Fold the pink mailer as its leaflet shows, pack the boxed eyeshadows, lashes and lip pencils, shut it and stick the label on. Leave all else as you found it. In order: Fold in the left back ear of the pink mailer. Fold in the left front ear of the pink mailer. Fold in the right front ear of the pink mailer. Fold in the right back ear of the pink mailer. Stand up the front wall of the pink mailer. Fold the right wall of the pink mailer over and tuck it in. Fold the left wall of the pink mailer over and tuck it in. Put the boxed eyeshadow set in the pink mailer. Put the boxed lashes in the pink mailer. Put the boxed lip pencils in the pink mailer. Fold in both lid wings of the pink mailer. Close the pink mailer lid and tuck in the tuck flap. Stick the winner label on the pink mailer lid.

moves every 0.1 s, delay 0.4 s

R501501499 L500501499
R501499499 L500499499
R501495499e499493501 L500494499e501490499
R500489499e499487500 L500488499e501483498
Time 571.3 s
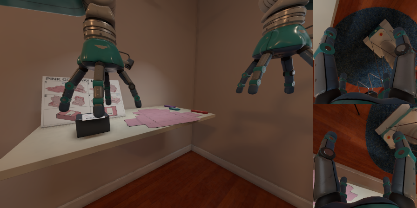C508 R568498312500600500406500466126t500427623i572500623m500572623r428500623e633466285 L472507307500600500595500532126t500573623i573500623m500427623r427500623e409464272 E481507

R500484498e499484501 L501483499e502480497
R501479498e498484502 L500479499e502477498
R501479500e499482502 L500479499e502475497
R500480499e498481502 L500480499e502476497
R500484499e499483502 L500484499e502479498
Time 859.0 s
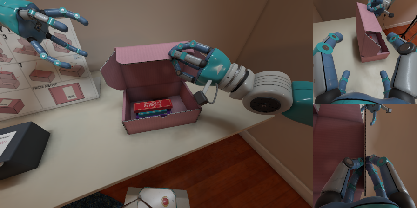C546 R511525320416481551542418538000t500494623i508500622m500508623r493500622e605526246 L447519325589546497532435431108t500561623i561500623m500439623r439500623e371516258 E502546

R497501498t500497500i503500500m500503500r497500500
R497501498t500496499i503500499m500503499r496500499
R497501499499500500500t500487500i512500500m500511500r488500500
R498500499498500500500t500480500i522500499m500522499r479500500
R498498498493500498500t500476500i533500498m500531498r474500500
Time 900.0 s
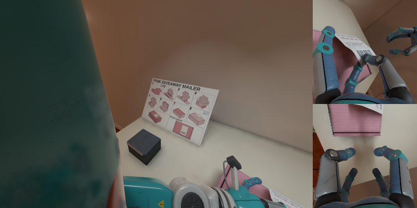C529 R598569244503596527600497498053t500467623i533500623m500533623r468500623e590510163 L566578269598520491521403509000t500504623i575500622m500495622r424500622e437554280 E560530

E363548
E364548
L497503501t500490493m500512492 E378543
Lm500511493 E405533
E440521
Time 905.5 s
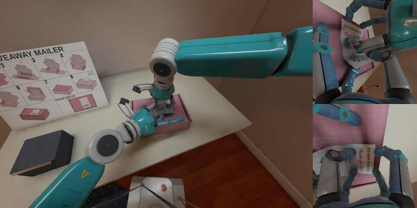C551 R503582325496597523558483580051t500468623i533500623m500533623r468500623e560513279 L502578307561536570500411546018t500514622i584500617m500482624r415500617e433544203 E503550

Rr496500501 Li501500499m500505498r497500497
Rr496500500 Lm500506499r498500498
Rt500494500r496500500 L496502499m500507499
L493502495r498500498
L490503491m500506498
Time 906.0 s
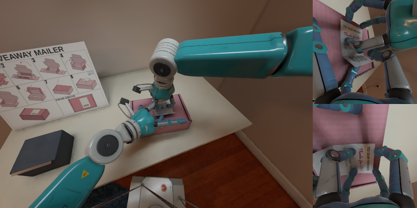C551 R503582325496597523558483580052t500467624i533500623m500533623r467500624e560513279 L502578307561536570500411546023t500516623i595500609m500479623r406500610e433544203 E503550

Rt500496501 L488503489m500507497
Rt500502500i495500499m500495499r504500499 L487503489m500502500
Rt500508498i489500497m500489497r511500497 L485502488m500499501
Rt500512497i484500495m500483495r517500495 L483502484m500497501
Rt500501501i504500501m500504501r498500501 L483502483e512496490
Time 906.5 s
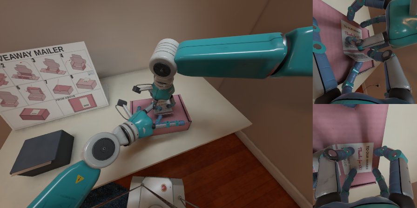C551 R503582325496597523558483580055t500464623i533500623m500533623r466500623e560513279 L500577304562536570499411546017t500516623i596500609m500485622r406500610e431544201 E503550

L485502484
Rt500492503 L489502490
Rt500492502
Rt500492502r495500501
Rt500492502r495500501
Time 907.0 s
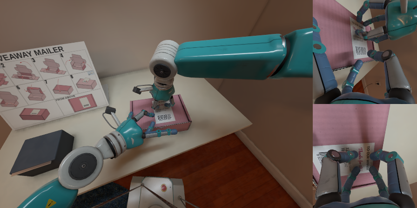C551 R503583325496597524558483580038t500473621i525500621m500525621r474500621e560513279 L493577297561536570500411546018t500516623i596500609m500484623r406500610e424543194 E503550

R498502500t500492502 L495501498
R497496502t500492502r495500501 L483496495
R495491507500501500500t500493501r497500501 L472491493
R494493515t500499500r501500500 L466489491
R494501518t500504499 L466489491
R496510514t500505499 L466489490
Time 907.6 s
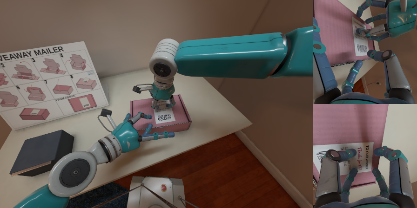C551 R503582325496597524558483580051t500468623i533500623m500533623r467500623e560513279 L491576295561536570500411546018t500516623i596500609m500484623r406500610e421542192 E503550

R497516506 L467489490
R498513501 L467489490
R499508499 L470490491
R500500496 L481497494
R501493491
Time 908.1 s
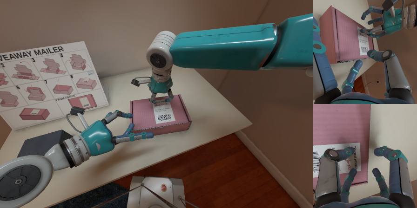C551 R501580331496597524559483579055t500464624i533500623m500533623r466500624e556511280 L477569292561536570500411546018t500516623i596500609m500484623r406500610e410539185 E503550

R502492483e540500500
R501496476
R502500473
R502502476
R501506484
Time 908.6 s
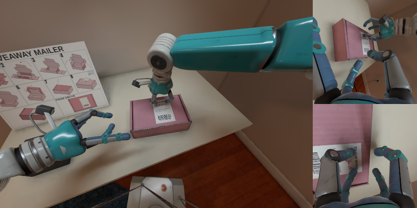C551 R502581331496597523558483579052t500467623i533500623m500533623r467500623e557511280 L465563289561537570500411546018t500516623i596500609m500484623r406500610e401535181 E503550

R499510492
R498512496
R498511497
R499508498
R499505498
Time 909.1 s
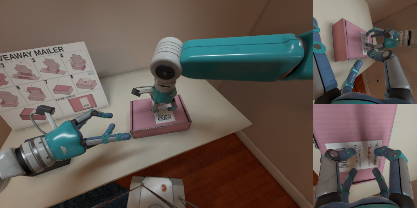C551 R504580318496597524558483579052t500467623i533500623m500533623r467500623e564514278 L465563289561536570500411546018t500516623i596500609m500484623r406500610e401535182 E503550

R499497497
R500490493
R501490486
R501498480e536501494
R500510484e531503493
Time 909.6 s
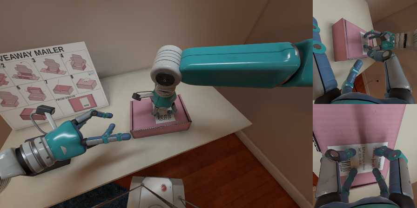C551 R504583317496597524558483579051t500468623i533500623m500533623r468500623e564516277 L465563289561536570500411546018t500516623i596500609m500484623r406500610e401535182 E503550

R499517492
R499514497
hold
hold
R498503500t500494500i505500500m500505500r494500500 L491500496500501499500t500506500m500495500
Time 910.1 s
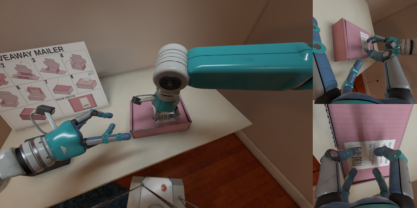C551 R505580310496597524558483579052t500467623i533500623m500533623r467500623e568516276 L465563289561536570500411546018t500516623i596500609m500484623r406500610e401535182 E503550

R498501500t500484500i513500500m500513500r484500500 L484496495t500514500m500486500
R498499500t500481500i513500500r481500500 L481496494t500520500m500480500
R498498500t500483499r483500499 L483496494500500498500
R499497500t500495500r491500500 L489499495
R499495500t500503500r501500500
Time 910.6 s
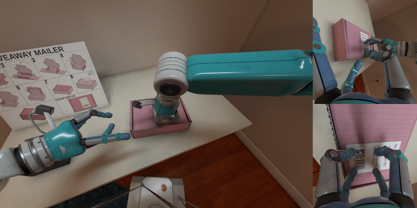C551 R505583309496597523558483579053t500467623i533500623m500534623r467500623e567517275 L464562289561536570500411546020t500517623i596500609m500483623r406500610e400535181 E503550

R498485501r504500501 L499503497
R500475501t500504500m500501500r505500500
R510474503500500501500
R522479505499500503500e557484498
R535483507498499505500
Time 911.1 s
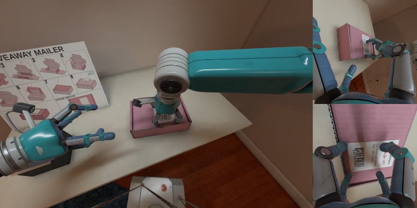C551 R505581309496597524558483579082t500450623i546500623m500545623r449500623e568517276 L457559287561537570500411547059t500536623i596500609m500464623r405500610e395532180 E503550

R543485509497499505500
R546486509497499505500
R546486509497498506500
R545487508497498506500
R542487508498499505500e558474471
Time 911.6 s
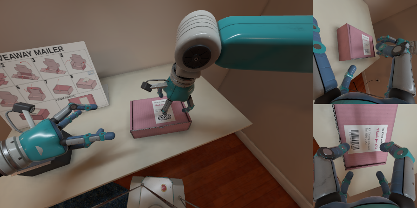C551 R512568311493597523559485580079t500453623i546500623m500546623r453500623e581510278 L457559288561537570500411546060t500537623i596500609m500463623r405500610e395532180 E503550

R525492504498499503500
R507498501
hold
hold
hold
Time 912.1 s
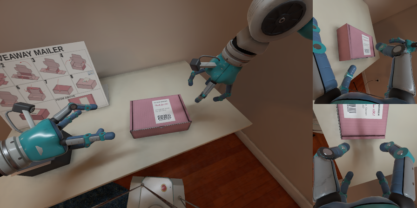C551 R540559316481596518557496582079t500453623i546500623m500546623r453500623e605501270 L457559288561537570500411546060t500537623i596500609m500463623r405500610e395532180 E503550

R497502498500500500500
hold
L500502496
hold
hold
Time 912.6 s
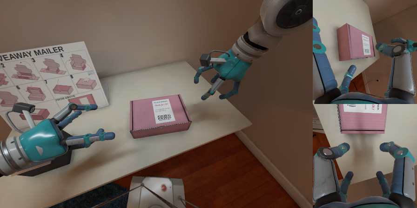C551 R542558317480596517557497582079t500453623i546500623m500546623r453500623e607499269 L457559288561537570500411546060t500537623i596500609m500463623r405500610e395532180 E503550

hold
hold
hold
hold
hold
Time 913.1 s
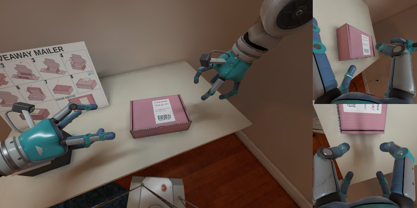C551 R542558317479596518557497582079t500453623i546500623m500546623r453500623e607500269 L457559287561537570500411546060t500537623i596500609m500463623r405500610e395532180 E503550

hold
hold
hold
hold
hold
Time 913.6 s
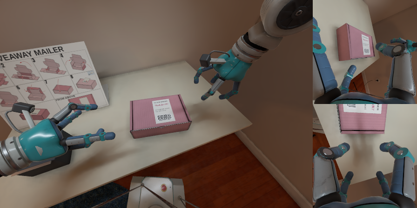C551 R542558317479596518557497582079t500453623i546500623m500546623r453500623e607500269 L457559287561537570500411546060t500537623i596500609m500463623r405500610e395532180 E503550

hold
hold
hold
hold
hold
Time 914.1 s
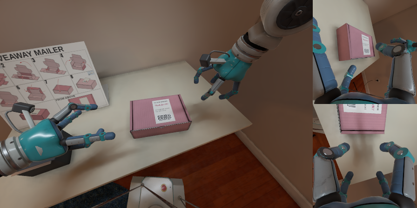C551 R542558317479596518557497582079t500453623i546500623m500546623r453500623e607500269 L457559287561537570500411546060t500537623i596500609m500463623r405500610e395532180 E503550

hold
hold
hold
hold
hold
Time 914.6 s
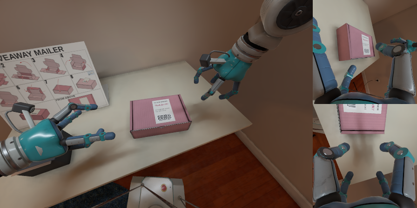C551 R542558317479596518557497582079t500453623i546500623m500546623r453500623e607500269 L457559287561537570500411546060t500537623i596500609m500463623r405500610e395532180 E503550

done
